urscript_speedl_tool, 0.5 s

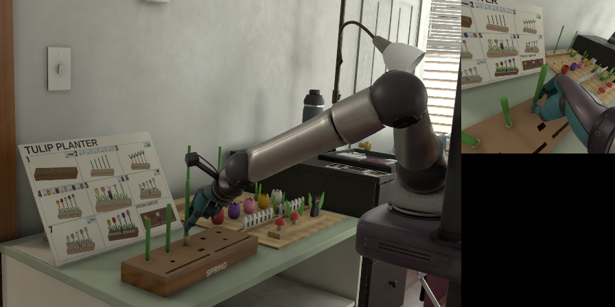R -80 395 1243, -46 89 6, -9 -12 99, 0, tips 17 36 123, 18 56 126, 7 45 63, -10 42 56, -22 42 51. Base. Camera 495, 1 17 98, 100 -5 0

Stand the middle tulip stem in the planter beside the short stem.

speedl(in_tool([-0.003, 0.001, 0.007, 0.00, 0.00, 0.00]), a=5)
rq_move(255)
set_thumb([0.000, 0.000, 0.000])
set_index([0.000, 0.000, 0.000])
set_middle([0.000, 0.000, 0.000])
set_ring([0.000, 0.000, 0.000])
set_little([0.000, 0.000, 0.000])
set_base([0.000, 0.000, 0.000])
